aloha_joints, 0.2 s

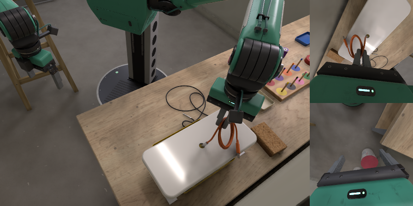R joints 101 12 -88 78 -81 96 -114, 629 15 126, 0 0 -100, 0 100 0, 110. L joints -31 127 20 72 125 -85 -10, 590 598 192, 1 0 -100, -13 -99 0, 7. Torso joints 478. Camera 956 550 664, -58 -23 -78, -41 91 3
[-0.546, 2.223, 0.357, 1.258, 2.181, -1.484, -0.176, 0.06, 1.758, 0.213, -1.535, 1.354, -1.410, 1.682, -1.988, 1.00, 0.478]

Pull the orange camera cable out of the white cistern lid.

[-0.525, 2.253, 0.378, 1.202, 2.199, -1.554, -0.197, 0.00, 1.757, 0.213, -1.535, 1.354, -1.410, 1.682, -1.988, 1.00, 0.478]
